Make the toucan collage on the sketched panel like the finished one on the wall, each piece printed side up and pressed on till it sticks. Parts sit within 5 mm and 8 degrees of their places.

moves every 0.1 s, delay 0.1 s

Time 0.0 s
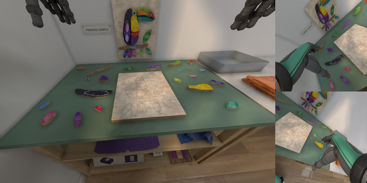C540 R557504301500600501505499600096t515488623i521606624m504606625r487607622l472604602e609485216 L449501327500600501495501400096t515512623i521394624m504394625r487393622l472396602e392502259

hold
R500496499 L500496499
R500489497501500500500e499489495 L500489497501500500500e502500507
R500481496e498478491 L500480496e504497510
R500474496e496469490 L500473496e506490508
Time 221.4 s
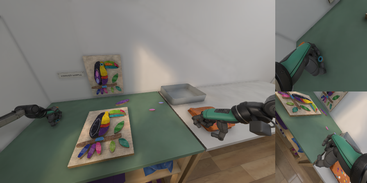C529 R571585316500600500440500580023t517521607i516573607m506543574r490541566l479539559e628538224 L362622369500600500519500402018t517476607i517430607m506457574r490459566l479461560e384555265

Lt501492500i501508501
Lt500489500i501511501
Lt500490500i501511501
Lt500497500i499500500
Lt500503498i500502498m500500499r500500499l500500499
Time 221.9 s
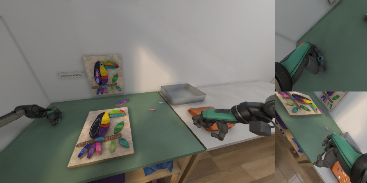C529 R571585316500600500440500580023t517521607i516573607m506543574r490541566l479539559e628538224 L362622369500600501519501402008t517469607i518436608m506457574r490459566l479461560e383555265

Lt501502497i501503497m500500497r500500497l501500497
Lt500502498
Lt501497499i501504500m500500497r500500497l501500497
Li500503500m500500497r500500497l500500497
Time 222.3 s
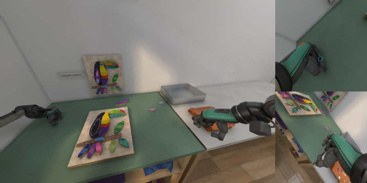C529 R571585316500600500440500580023t517521607i516573607m506543574r490541566l479539559e628538224 L362622369500600500519500402010t517472606i518438606m506457571r490459564l479461558e384555265

L500500500m500500497
L500494500i500504499m500500497r500500497l500500498
L500486498t499498499m500500497l500499498
L503477492r500499498
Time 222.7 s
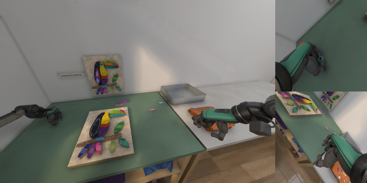C529 R571585316500600500440500580023t517521607i516573607m506543574r490541566l479539559e628538224 L362622369500600500519500402008t518470606i518438607m506457568r490460561l479461555e383555265

L507472483500501500500
L511470472i501505498m500499498r500499498l500499499
L514469464500501500500
L514472463
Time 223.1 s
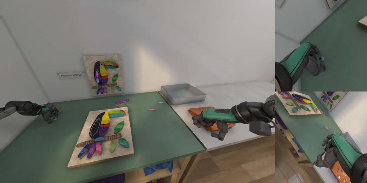C529 R571585316500600500440500580023t517521607i516573607m506543574r490541566l479539559e628538224 L363613364500600500519500402008t518470606i518437608m506457566r490459559l479460553e377549255

L513475466499501499500
L511480473499501499500
L508484479
L505491488
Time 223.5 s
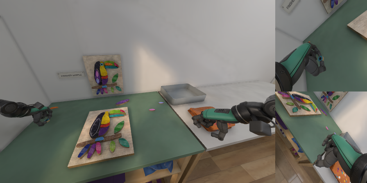C529 R571585316500600500440500580023t517521607i516573607m506543574r490541566l479539559e628538224 L369601349499600500517501402008t518470606i518437608m506456564r490458557l478459552e372542240

L502496496
hold
hold
hold
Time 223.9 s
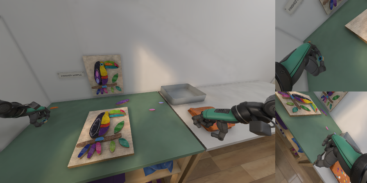C529 R571585316500600500440500580023t517521607i516573607m506543574r490541566l479539559e628538224 L370598346499600500517500401008t518470606i518437608m506456564r490458557l478459552e372541237

hold
B501498500
B505491500
B510481500
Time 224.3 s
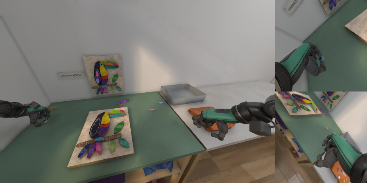C529 R572585316500600500440500580023t517521607i516573607m506543574r490541566l479539559e628538224 L370598346500600500517500401008t518470606i518437608m506456564r490458557l478459552e372541237

B515470500
B520460500
B524452500
B527447501
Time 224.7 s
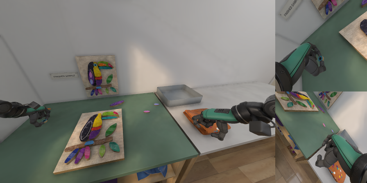C529 R572585316500600500440500580023t517521607i516573607m506543574r490541566l479539559e626538223 L370598346500600500517500401008t518470606i518437608m506456564r490458557l478459552e370541236

B529443501
B531439501
B532438500
B531439500
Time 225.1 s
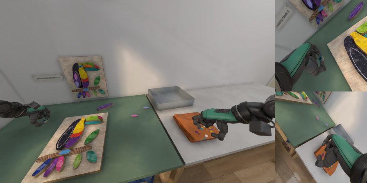C529 R572585316500600500440500580023t517521607i516573607m506543574r490541566l479539559e625538223 L370599346500600500517500401008t518470606i518437608m506456564r490458557l478459552e369541236

B530442500
B527447500
B524454500
B519461500
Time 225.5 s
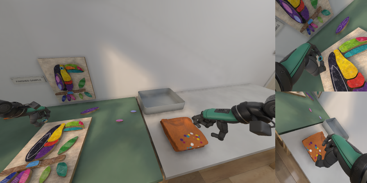C529 R571585316499600500440500580023t517521607i516573607m506543574r490541566l479539559e625538223 L370598346499600500517500401008t518470606i518437608m506456564r490458557l478459552e369541236

B515470500
B510480500
Lt499499500i501506497r499499500 B505491500
hold
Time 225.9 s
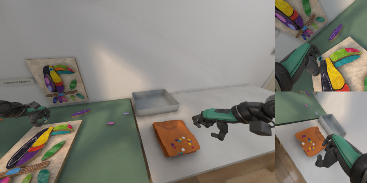C529 R571585316499600500440500580023t517521607i516573607m506543574r490541566l479539559e627538224 L370598346499600500517500401008t518470606i518437608m506456564r490458557l478459552e371541237

hold
hold
hold
hold
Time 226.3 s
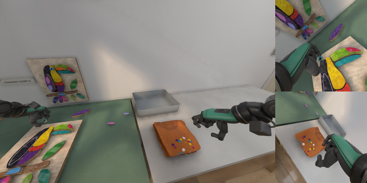C529 R572585316500600500440500580023t517521607i516573607m506543574r490541566l479539559e629538224 L370598346500600500517500401008t517470607i518438608m506456564r490458558l478459552e372541237

hold
hold
hold
hold
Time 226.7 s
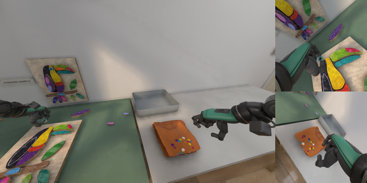C529 R571585316500600500440500580023t517521607i516573607m506543574r490541566l479539559e628538224 L370598346500600500517500401008t517470607i518438608m506456564r490458558l478459552e372541237

hold
L500509500
L499519499
L499526499
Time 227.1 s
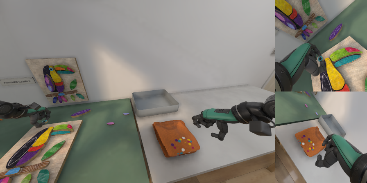C529 R571585316500600500440500580023t517521607i516573607m506543574r490541566l479539559e628538224 L370599346500600500517500401008t517470607i518438608m506456564r490458558l478459552e372541237

L499526499500501500500
L500523499
L500518499
L500512500
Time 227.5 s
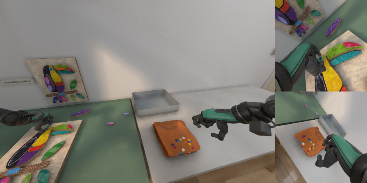C529 R571585316500600500440500580023t517521607i516573607m506543574r490541566l479539559e628538224 L370611346500600500516500401008t517470607i518438608m506456564r490458558l478459552e372542239

L500508500
L500504500
hold
hold
Lt500499500i501503499
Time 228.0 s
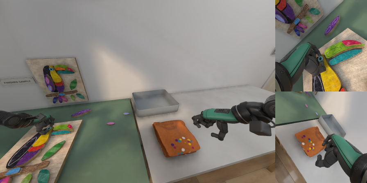C529 R571585316500600500440500580023t517521607i516573607m506543574r490541566l479539559e628538224 L370614346500600500516500401008t517470607i518438608m506456564r490458558l478459552e372543240

Lt500500501i500501500
Lt500501500i500499500
Lt500502500i500498500
Lt500503500i500497500
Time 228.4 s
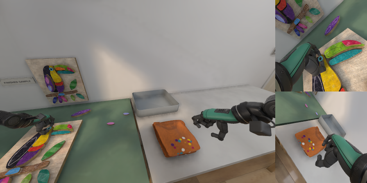C529 R571585316500600500440500580023t517521607i516573607m506543574r490541566l479539559e628538224 L370614346500600500516500401010t518471607i518437608m506456564r490458558l478459552e372543240

Lt499504500i499497500
Li499497500
Lt499503500i499497500
Li499497501
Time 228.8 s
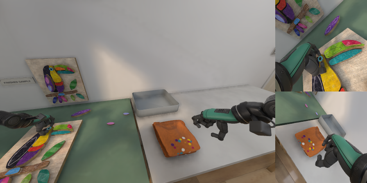C529 R571585316500600500440500580023t517521607i516573607m506543574r490541566l479539559e628538224 L370614346500600500516500401015t517475606i517434607m506456564r490458558l478459552e372543240

Lt500502501
L500496500
L500488500t501500500i500499501m500501510r501502508l501502507
L501486495t501496498i501503499m500501509r501502507l501502506
L503493485t501495498i501504498m500500503r500500502l500500502
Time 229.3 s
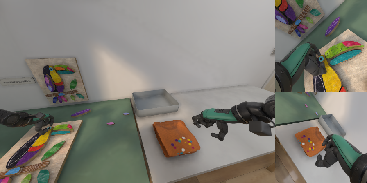C529 R571585316500600500440500580023t517521607i516573607m506543574r490541566l479539559e628538224 L370611345500600500516500401016t517476607i517432608m507457569r490459562l479461556e372543239

L503501483t500499500i500499500m500500503r500500502l500500502
L502505490i499498501
L501505498r500501503l500500502
L500504501l500500501
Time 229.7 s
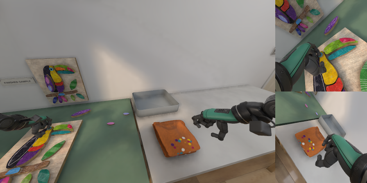C529 R571585316500600500440500580023t517521607i516573607m506543574r490541566l479539559e628538224 L371611341500600500516500401014t517474606i517433607m507457574r490460565l479461559e371540235

L499503500
L500504499
L500504499i500498501
hold
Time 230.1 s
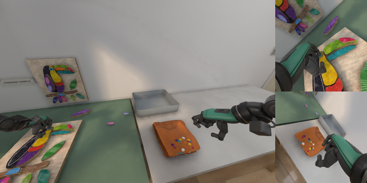C529 R571585316500600500440500580023t517521607i516573607m506543574r490541566l479539559e628538224 L371612341500600501516501401014t517474606i517433607m507457574r490460566l478461560e371541235

hold
L500497500t499506501i498492502
L501491502t498509502i498485502
L505488511500498500500t498509501i498485501
L511489523500496500500i499495500
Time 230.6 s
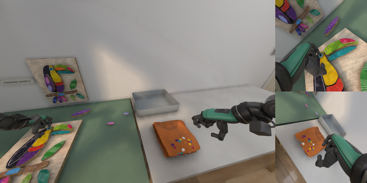C529 R571585316500600500440500580023t517521607i516573607m506543574r490541566l479539559e628538224 L371610341500600500517500401026t516481608i516422608m507457574r490460566l478461560e371540235

L516494535500492500500i500501499
L520500543500488500500t501501499
L522504549500486500500
L523506551500485501500i500501500e523520554
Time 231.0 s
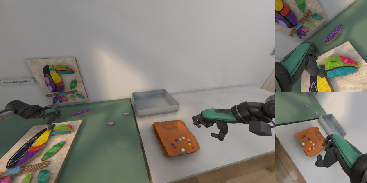C529 R571585316500600500440500580023t517521607i516573607m506543574r490541566l479539559e628538224 L378608356501600500529500404030t516484607i516421607m506457574r490460566l478461560e374546246

L524506551500485501500e528514553
L523505549501486501500e533513552
L520504543501489501500e534511545
L517503537501492501500e533507538
